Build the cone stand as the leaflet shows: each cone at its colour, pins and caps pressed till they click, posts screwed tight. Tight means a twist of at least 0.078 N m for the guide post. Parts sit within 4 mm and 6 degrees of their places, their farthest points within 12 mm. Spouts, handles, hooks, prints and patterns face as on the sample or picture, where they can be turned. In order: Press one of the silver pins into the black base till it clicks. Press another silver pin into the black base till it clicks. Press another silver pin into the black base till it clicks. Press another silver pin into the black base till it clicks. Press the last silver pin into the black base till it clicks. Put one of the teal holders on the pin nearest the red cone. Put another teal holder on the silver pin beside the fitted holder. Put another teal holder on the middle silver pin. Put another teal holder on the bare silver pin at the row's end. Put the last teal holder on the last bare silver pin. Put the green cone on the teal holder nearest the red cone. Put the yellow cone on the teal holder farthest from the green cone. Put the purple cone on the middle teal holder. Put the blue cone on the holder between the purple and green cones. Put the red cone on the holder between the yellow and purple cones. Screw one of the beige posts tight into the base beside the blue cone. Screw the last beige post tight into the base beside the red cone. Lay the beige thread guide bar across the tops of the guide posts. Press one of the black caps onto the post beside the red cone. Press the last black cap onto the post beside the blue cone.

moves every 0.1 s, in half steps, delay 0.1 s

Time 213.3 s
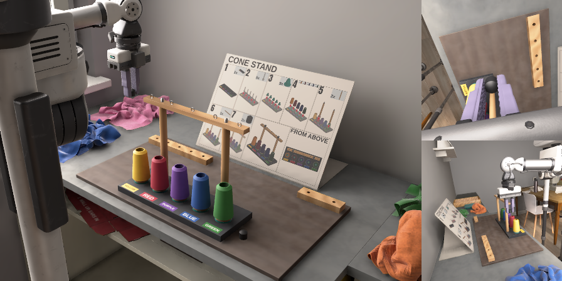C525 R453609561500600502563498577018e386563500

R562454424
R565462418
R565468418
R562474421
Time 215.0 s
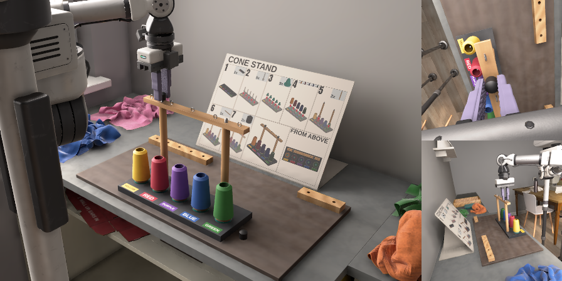C525 R476603533501600501563499577018e390556502

hold
hold
R500510500
R500518500
R500524500
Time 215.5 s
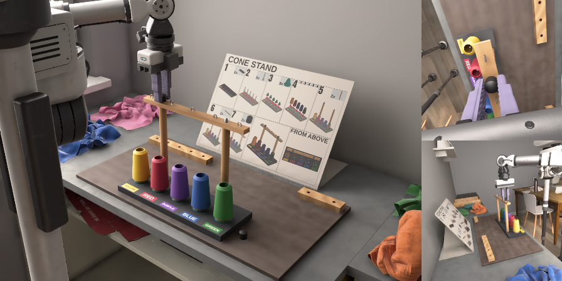C525 R476604533501600501563498577018e390556502

R500532500
R500532500
R500532500
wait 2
R500516500
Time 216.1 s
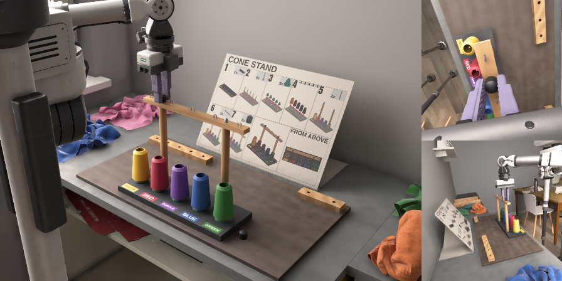C525 R476604532501600502563498577018e390557502

R500504500496500502510
R500502500497500500507
hold
hold
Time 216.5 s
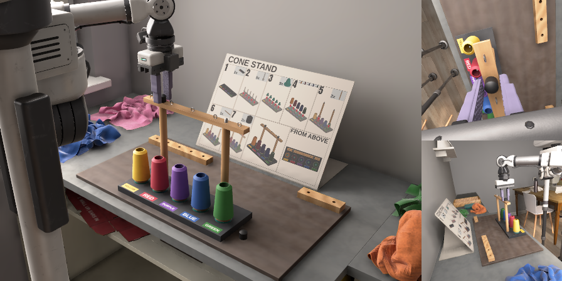C525 R476605533501600501563499577026e391557503

R500496500
R500480500
R501462499501502501510
R506460481501504501500
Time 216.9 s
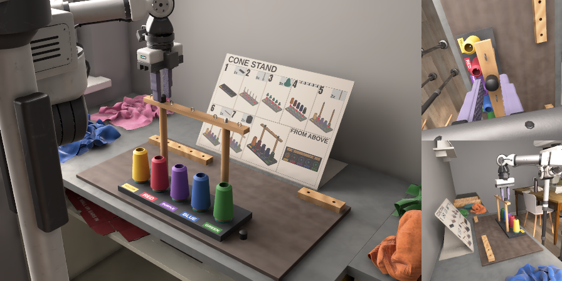C525 R476602532501600501563499577025e390556502

R513468458502504504500
R520494432502506504500
R528518412504506504500
R531534402504506504500
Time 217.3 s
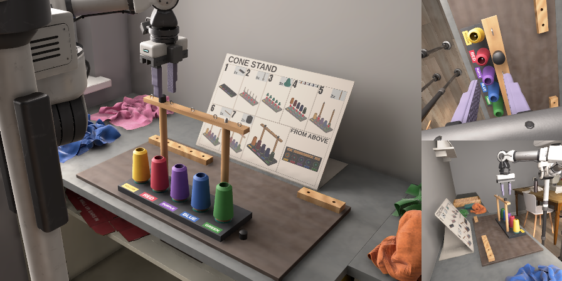C525 R479598522498600503566499575035e392551502

R535536400503508505500
R541538403502508504500
R547538405503506503500
R553538411503506503500
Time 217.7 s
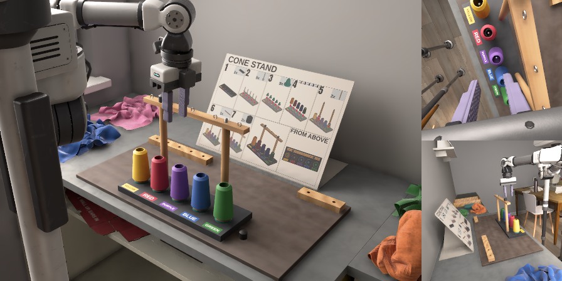C525 R487606502495600506570499571035e398550505

R562536416503508503500
R571538424502508504500
R577538429502506504500
R584538438503506503500
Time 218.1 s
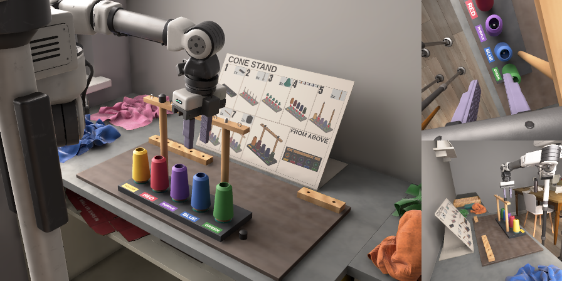C525 R500614485493599508574500568035e417548512

R589540445506508502500
R587550454504508504500e634522506
R580562461504508504500
R565580472503508503500
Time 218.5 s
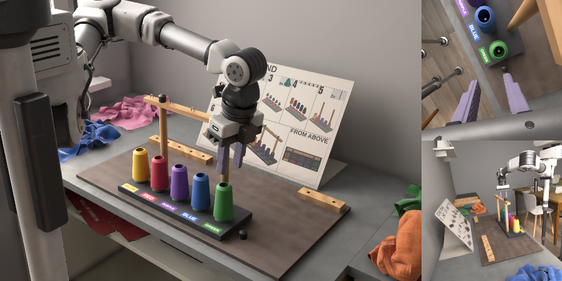C525 R518623474490599512577500564035e445549515

R550594483504508501500
R530602497504508501500
R512600505506508502500
R500580508
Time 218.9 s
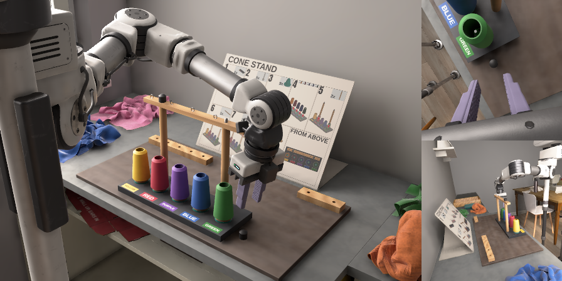C525 R527643471489598516580500560035e463559514

R496554507
R496528504
R497510503500502500500
hold
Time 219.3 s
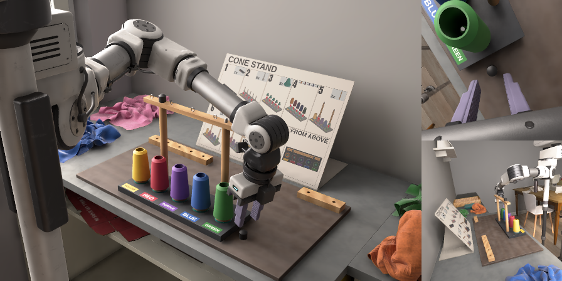C525 R526653472489598517581499558035e466565514

R500498500
hold
hold
R500514503
R498528506
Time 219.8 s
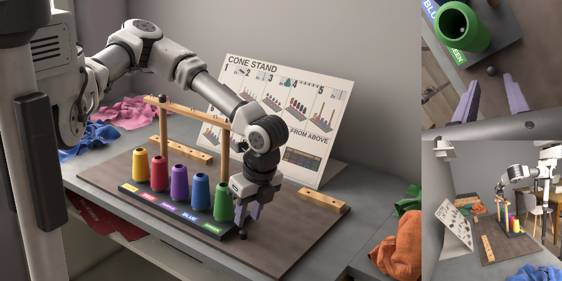C525 R526653473489598517582499558035e466565514

R495542506
R493548507
R495542506
R496530504
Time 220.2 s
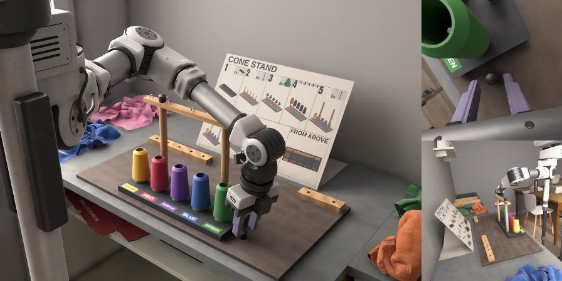C525 R525661474488598517582500558035e466569515

R497516503
hold
hold
R500498500500500500465
hold
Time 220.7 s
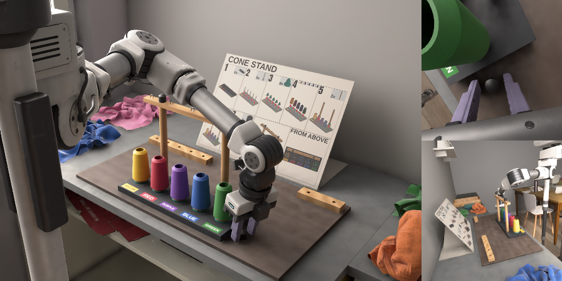C525 R525664475489598517582499558035e466571515

R500500500
hold
hold
hold
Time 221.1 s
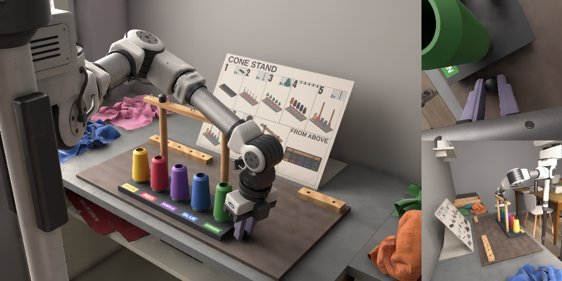C525 R525664475489598517582499558018e466571515

R501498499
R503482497
R505460494
R506432490e493466502
R506408487e493456499
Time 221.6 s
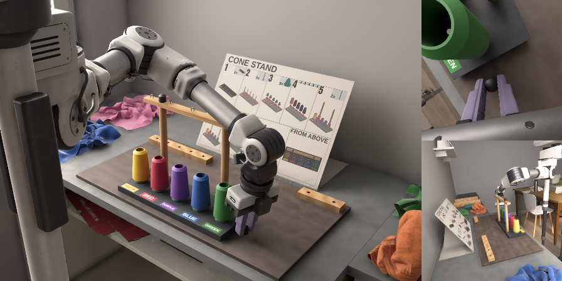C525 R526659474489598517582499558018e466569515

R499396489
R491392492
R476394500
R461400508
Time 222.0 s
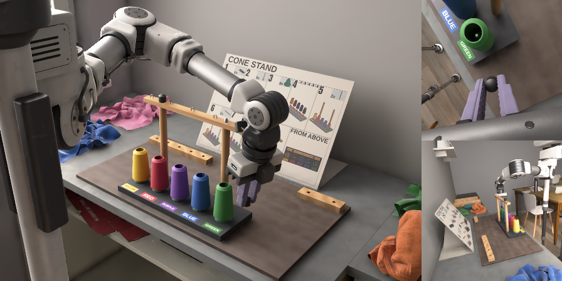C525 R525637472489598517582499558018e463558514

R444410520
R437420532
R445424550
R461424565e413474495
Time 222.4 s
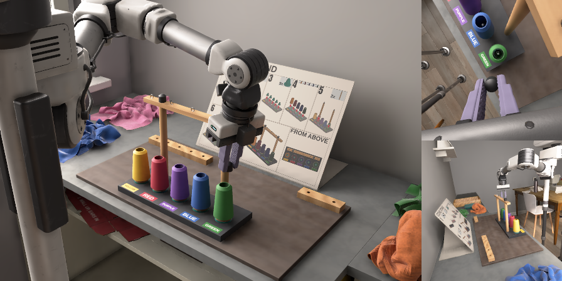C525 R513619476489598517582499557018e448547514

R484424575
R503428578
R516434576
R522446568
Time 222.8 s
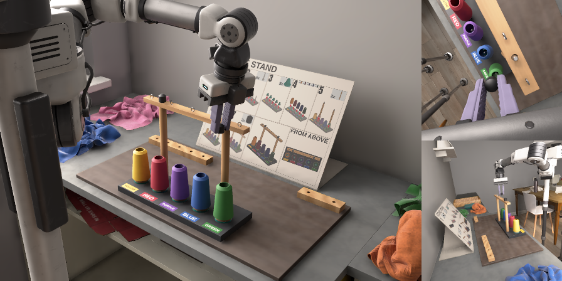C525 R511603491489598517582500558018e434542513

R520474550
R513502530
R504512514
hold
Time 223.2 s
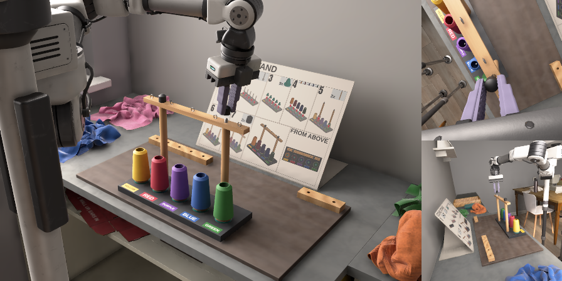C525 R514599501488598517582500558018e433540513

R500500500
hold
R500502500
R501508501
R501514501
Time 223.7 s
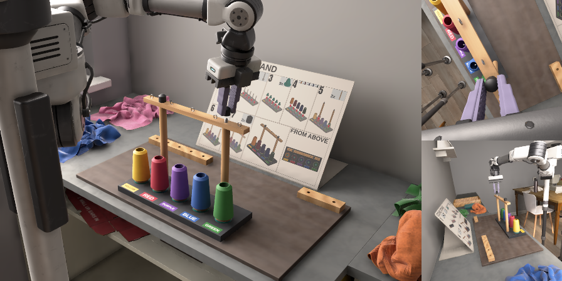C525 R514600501488598517582499558018e433541513

R501518499
R500516500
R500510500
hold
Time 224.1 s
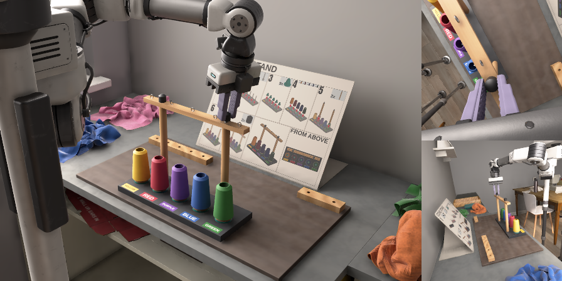C525 R515603501488598517582500558018e434542513

hold
hold
R500508500
R500518500
R500524500
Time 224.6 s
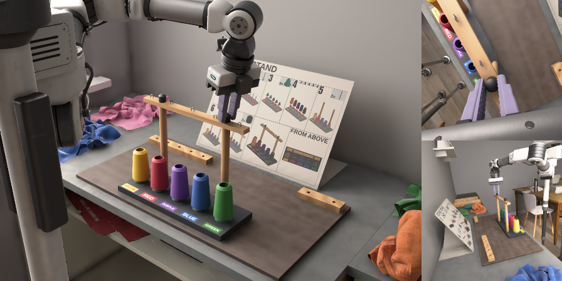C525 R515604501489598518582499558018e434542513

R500532500
R500534500
hold
hold
R500518500
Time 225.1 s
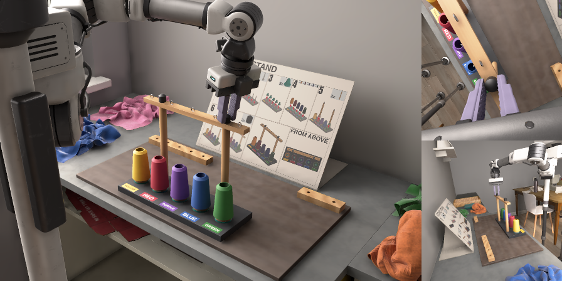C525 R515604501489598519582498558018e434543514

R499504501497500500510
R500502500497500500507
R500502500
hold
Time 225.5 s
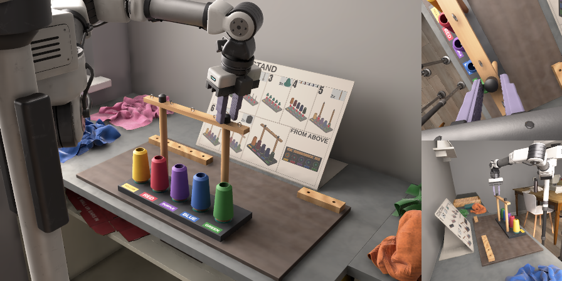C525 R515604501488598517582499558027e434543513

R500496500
R500482500
R499462499499500499535
R489440485493500493500
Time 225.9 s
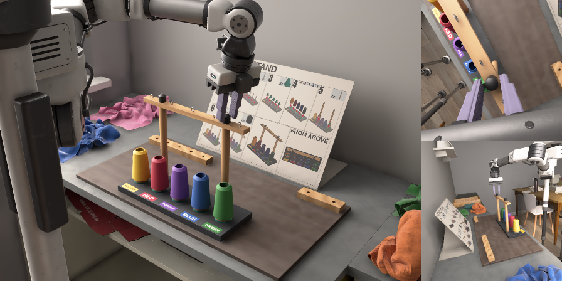C525 R515602501489598517582499558025e434542513

R477428466485498490500
R464432447481498486500
R458442439481500486500
R462458447485500490500
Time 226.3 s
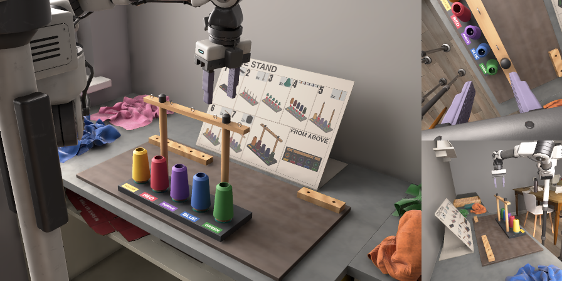C525 R509588493497600507581498558059e426539511

R472472462488500495500
R486488480
hold
R500502500500500500500
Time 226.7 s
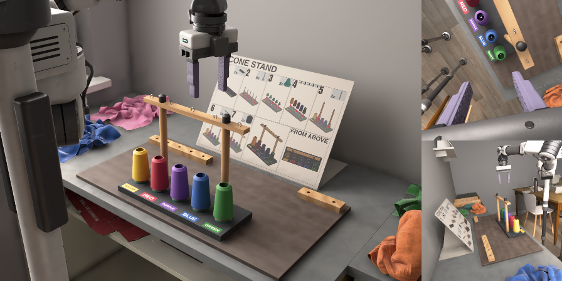C525 R504583486501600501581499558060e418540510

R500500500
hold
hold
hold
hold
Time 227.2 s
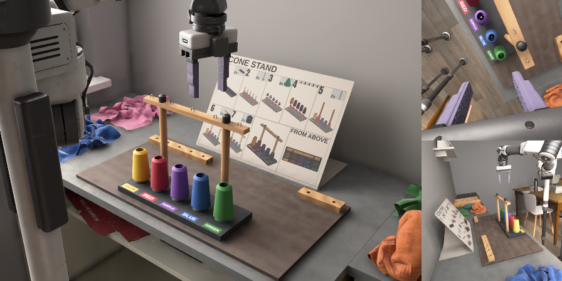C525 R504583486501600501581499558060e418540510

hold
hold
hold
hold
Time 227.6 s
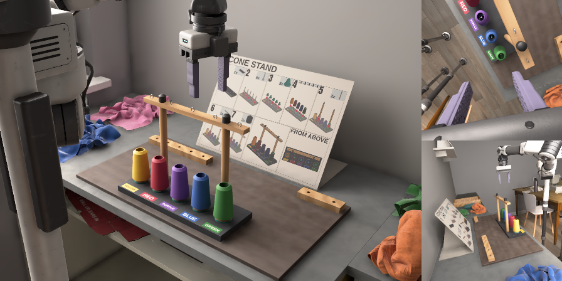C525 R504583486501600501581499558060e418540510

hold
hold
hold
hold
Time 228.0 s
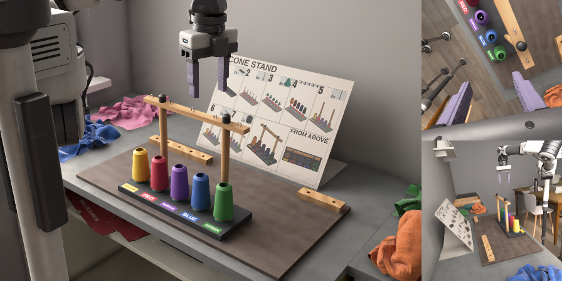C525 R504583486501600501581499558060e418540510

done
